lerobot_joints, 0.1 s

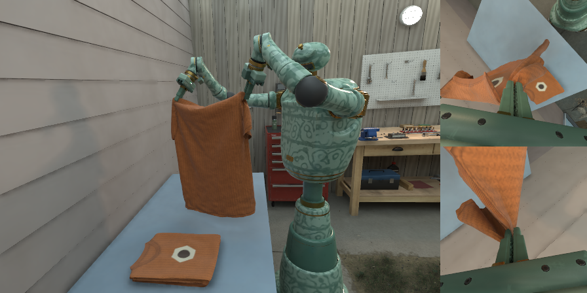R joints 91 26 -38 67 95 -124 -73, 636 -265 670, 60 10 -80, 50 73 47, 2. L joints 102 27 -56 105 144 -119 -49, 380 36 672, 18 -45 -88, -5 89 -46, 3. Torso joints 534. Base. Camera 777 962 723, -27 -93 -25, -95 29 -7
{"right_j1.pos": 90.9, "right_j2.pos": 26.4, "right_j3.pos": -38.2, "right_j4.pos": 66.8, "right_j5.pos": 95.3, "right_j6.pos": -124.5, "right_j7.pos": -72.6, "right_grip.pos": 2, "left_j1.pos": 101.7, "left_j2.pos": 26.8, "left_j3.pos": -55.7, "left_j4.pos": 105.2, "left_j5.pos": 143.6, "left_j6.pos": -119.1, "left_j7.pos": -49.0, "left_grip.pos": 3, "t1.pos": 534.3, "forward.pos": 0.0, "left.pos": 0.0, "turn_left.pos": 0.0}

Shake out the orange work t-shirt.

{"right_j1.pos": 91.8, "right_j2.pos": 22.2, "right_j3.pos": -38.7, "right_j4.pos": 61.3, "right_j5.pos": 89.0, "right_j6.pos": -119.3, "right_j7.pos": -83.3, "right_grip.pos": 0, "left_j1.pos": 101.4, "left_j2.pos": 26.9, "left_j3.pos": -56.3, "left_j4.pos": 105.7, "left_j5.pos": 143.4, "left_j6.pos": -116.2, "left_j7.pos": -44.7, "left_grip.pos": 0, "t1.pos": 534.3, "forward.pos": 0.0, "left.pos": 0.1, "turn_left.pos": 0.0}
